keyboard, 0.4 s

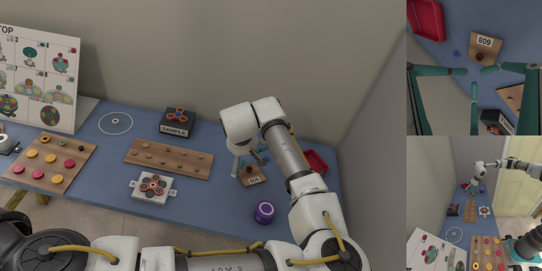R 193 729 650, 26 87 41, -96 29 -3, 30, tips 0 -22 167, 19 10 168, -18 11 167. Base. Camera 1573, 6 70 71, 100 -8 0

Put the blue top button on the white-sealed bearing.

> d52 f20 w18 k5 q4 l2
